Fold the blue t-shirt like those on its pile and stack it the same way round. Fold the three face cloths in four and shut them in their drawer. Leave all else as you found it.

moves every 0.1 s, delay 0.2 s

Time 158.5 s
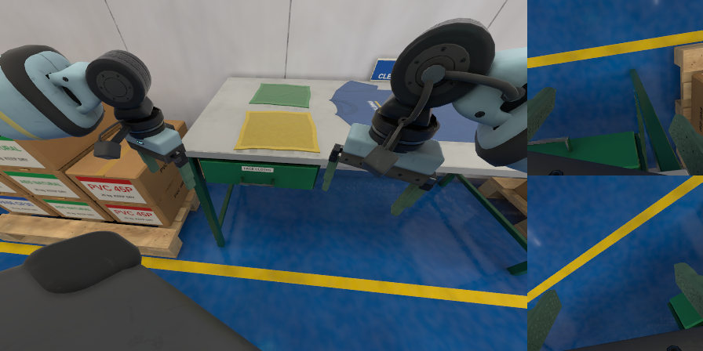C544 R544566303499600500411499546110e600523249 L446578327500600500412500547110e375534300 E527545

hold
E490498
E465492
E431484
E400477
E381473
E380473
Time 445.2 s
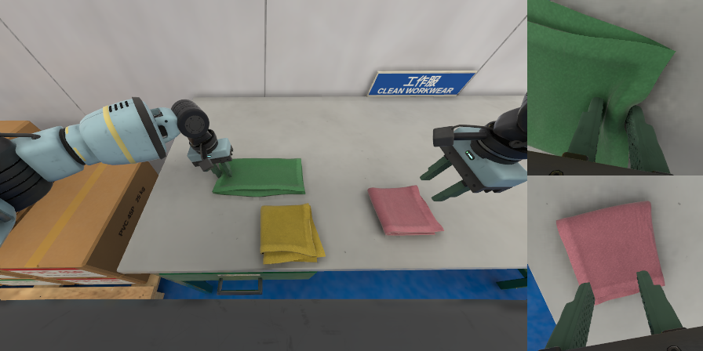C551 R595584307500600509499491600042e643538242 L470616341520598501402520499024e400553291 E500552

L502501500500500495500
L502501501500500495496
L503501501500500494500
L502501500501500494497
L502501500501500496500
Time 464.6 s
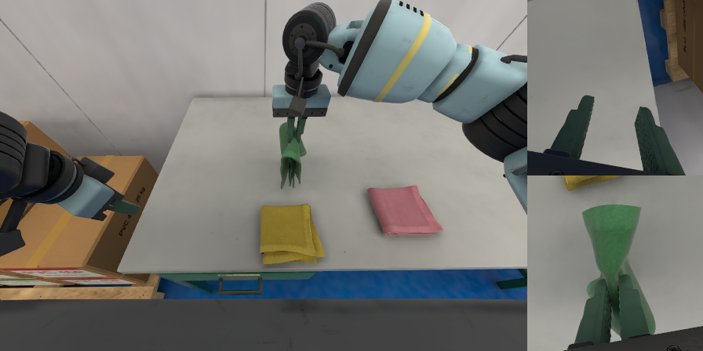C551 R519576339500600500400500499009e585531298 L429583297500596526413487547041e360536249 E500552

hold
hold
R500500500500500501500
hold
hold
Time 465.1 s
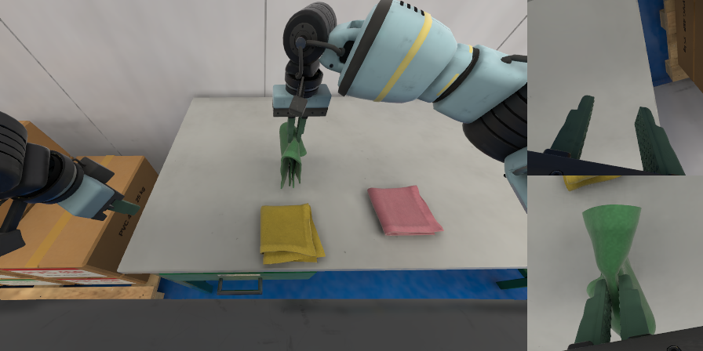C551 R519576339500600500400500499009e585531298 L429583297500596526413487547041e360536249 E500552

hold
hold
hold
hold
hold
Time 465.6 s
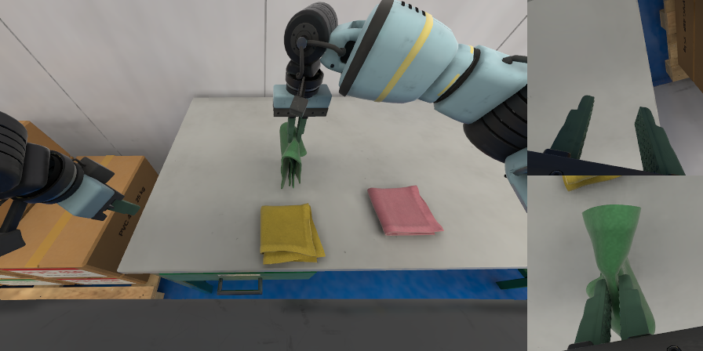C551 R520576339500600500400500499009e585532298 L429583297500596526413487547041e360536249 E500552

hold
hold
B496498500
B487493500
B475486500
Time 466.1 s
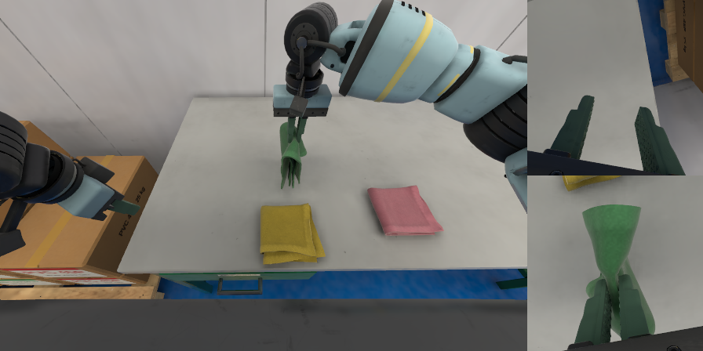C551 R520576339500600500400500499009e585532298 L429583297500597526413487547041e360536249 E500552

L502498497 B464479501
R502498497 B456474501
B450471501
B446469501
B445469501
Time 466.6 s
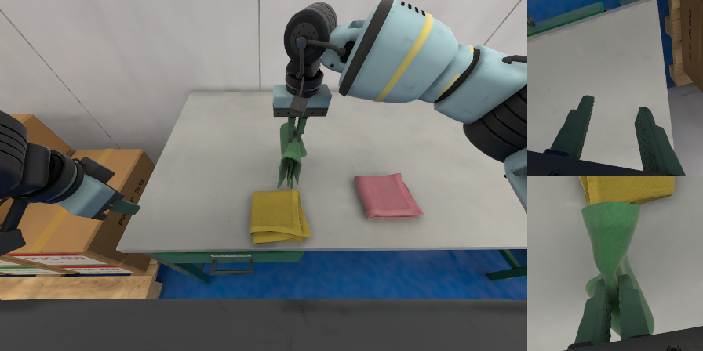C551 R520576339500600500400500499009e587531294 L429583297500597526413487547041e362536246 E500552

B447469501
B451471501
B457475501
B464480500
B474485500
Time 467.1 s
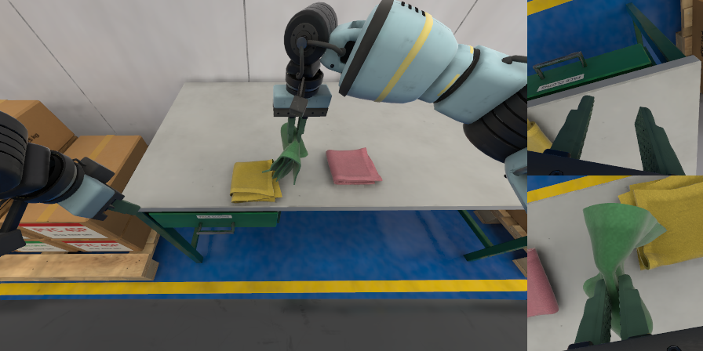C551 R519576339500600500400500499009e585532298 L429583297500596526413487547041e360536250 E500552

B485491500
hold
hold
hold
hold
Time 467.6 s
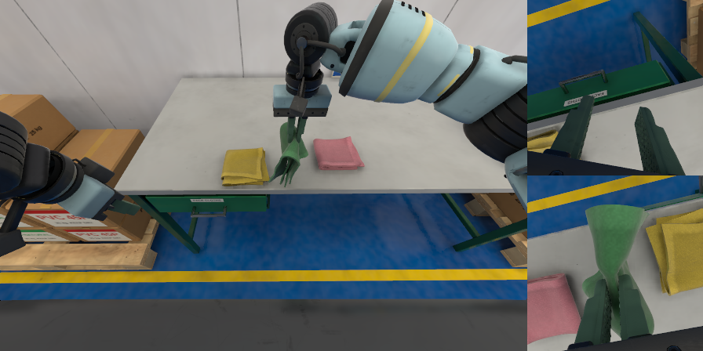C551 R519576339500600500400500499009e585532298 L429583297499596526413487547041e360536249 E500552

hold
hold
hold
hold
hold
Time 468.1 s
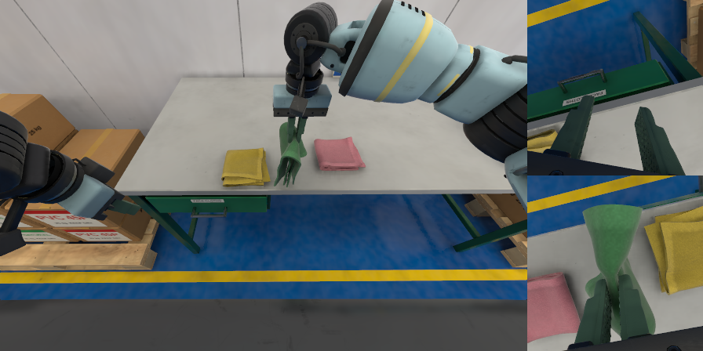C551 R519576339500600500400500499009e585532298 L429583297500596526413487547041e360536249 E500552

hold
hold
hold
hold
hold
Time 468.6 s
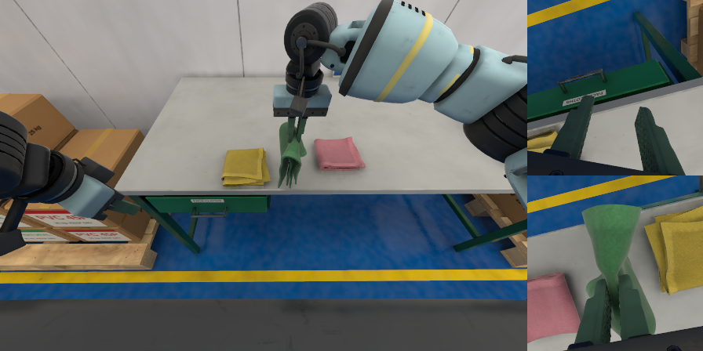C551 R520576339500600500400500499009e585532298 L429583297500597526413487547041e360536249 E500552

hold
hold
hold
hold
hold
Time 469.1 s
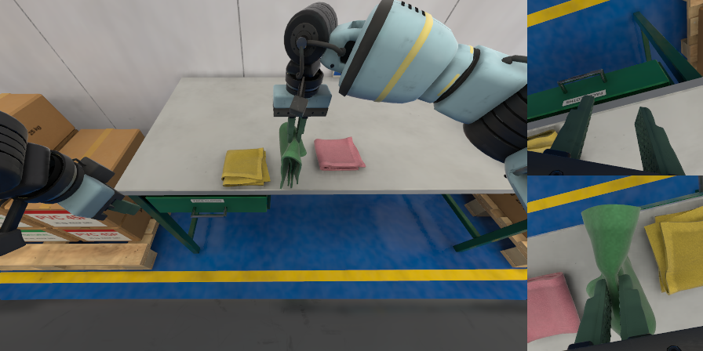C551 R520576339500600500400500499009e585532298 L429583297500597526413487547041e360536249 E500552

hold
hold
hold
hold
hold
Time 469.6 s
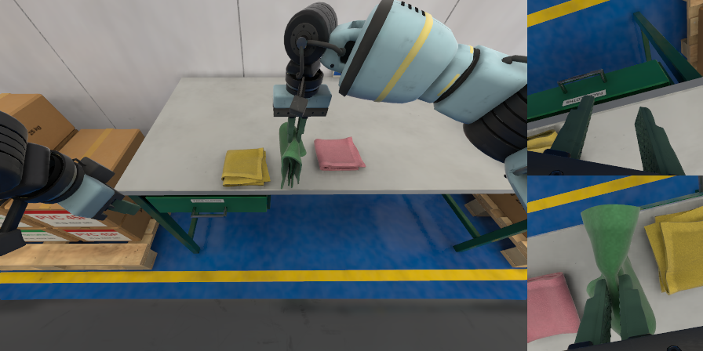C551 R520576339500600500400500499009e585532298 L429583297500597526413487547041e360536249 E500552

hold
hold
hold
hold
hold
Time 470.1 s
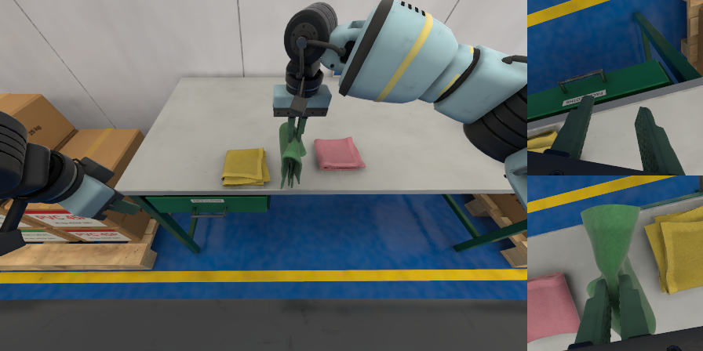C551 R520576339500600500400500499009e585532298 L429583297500597526413487547041e360536249 E500552

hold
hold
hold
hold
hold
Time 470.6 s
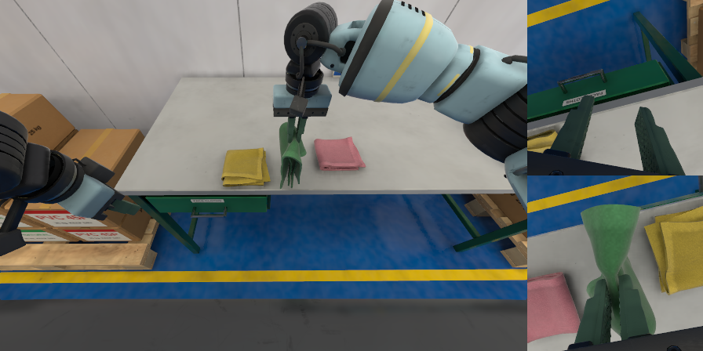C551 R520576339500600500400500499009e585532298 L429583297500597526413487547041e360536249 E500552

hold
hold
hold
hold
hold
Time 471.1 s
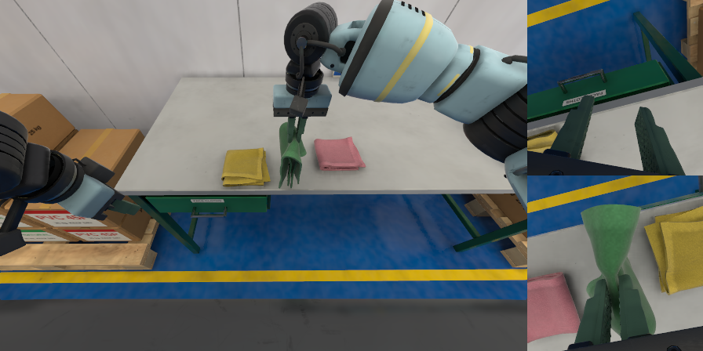C551 R520576339500600500400500499009e585532298 L429583297500597526413487547041e360536249 E500552

hold
hold
hold
L500501500
L502507503501502501500
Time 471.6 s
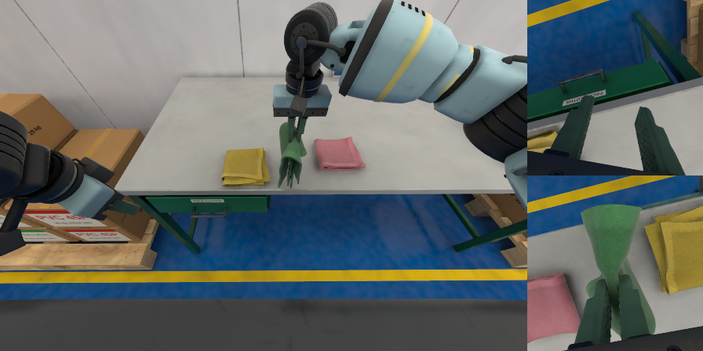C551 R520576339500600500400500499009e585532298 L429583297500597526413487547041e360536249 E500552

L504514506501505501497
L506522508502507502500
L507527510503508503500
L508530511503510503500
L509532511503511503500
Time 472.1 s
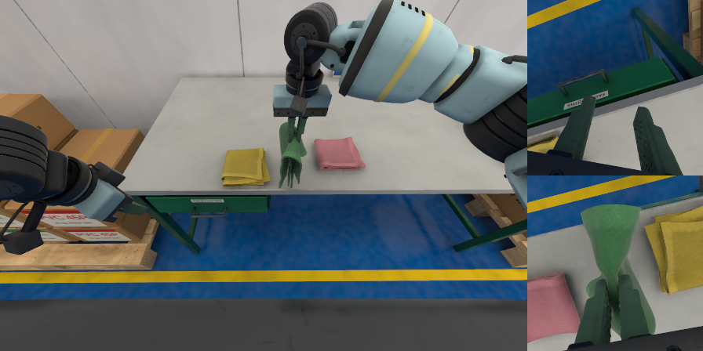C551 R520576339500600500400500499009e585532298 L431589299500596528416484552038e361538251 E500552

L509532510503512504500
L509530509503512504497e507510513
L509528508504511504500e506508512
L510525506504511503497
L510523504504511504500
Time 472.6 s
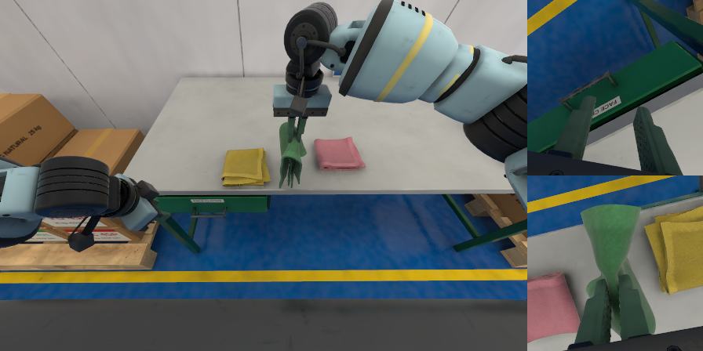C551 R520576339500600500400500499009e585532297 L436606305499594533430476568037e365544259 E500552

L509521503506510505500
L509520501508510505500
L509518501510510506500
L509516500511510507500
L509514499510509506500
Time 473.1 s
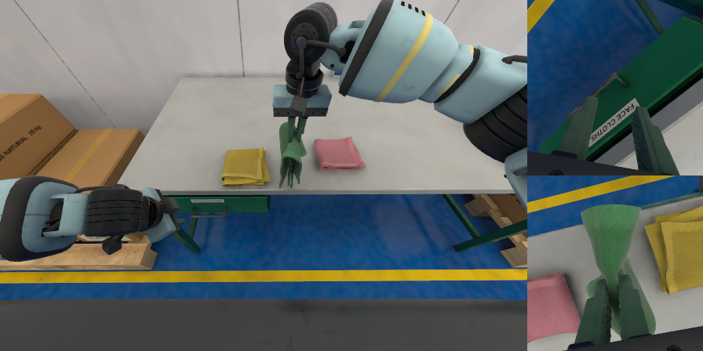C551 R519576339500600500400500499009e585532297 L441619307499590543447463577034e369550264 E500552

L509513499510509506500
L509513499511510506500
L509513500511510507500e510514508
L510513500511509507500e510513510
L509512501511509506500
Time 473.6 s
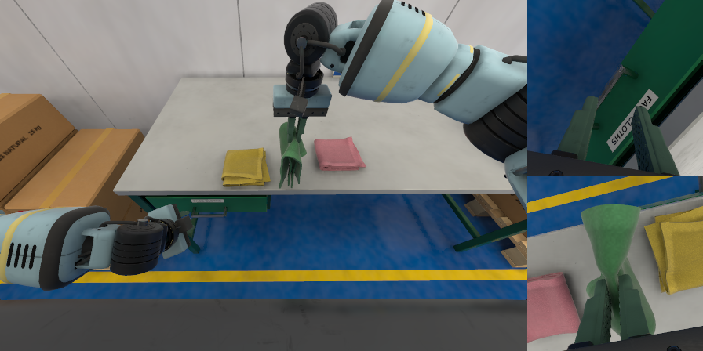C551 R519576339500600500400500499009e585532298 L445627307498580560467443575034e373559268 E500552

L508513502511508506500
L507513506512506507500
L507512508512505507497
L507510509512505507500
L506510508511505506497
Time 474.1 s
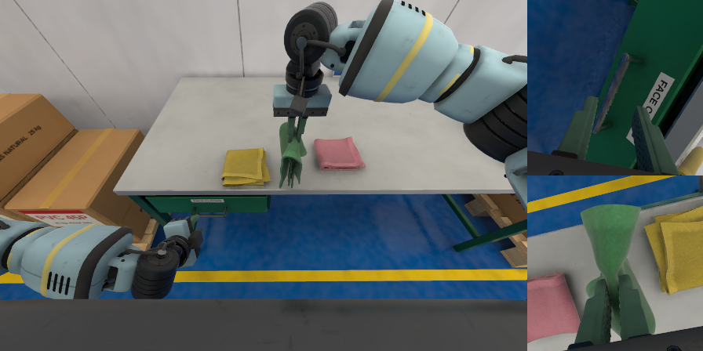C551 R520576339500600500400500499009e585531298 L450634308499566576487425565034e380567272 E500552

L504508507509504504500
L503506506506502503497
L501502504503501502500
L501500501
hold
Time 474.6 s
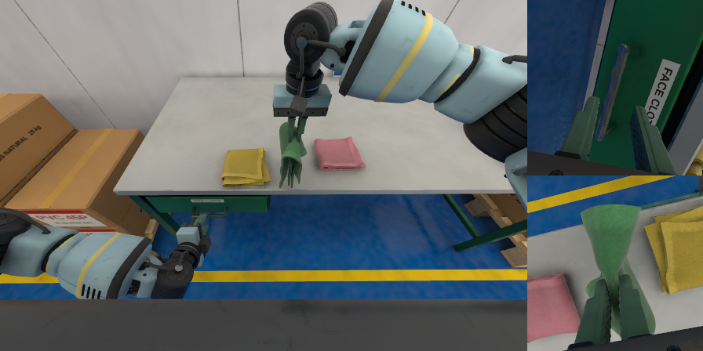C551 R520576339500600500400500499009e585532298 L453638312500550586499414550031e386574275 E500552

hold
hold
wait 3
L500502502
L500504504e503499503
L501506505e504500504
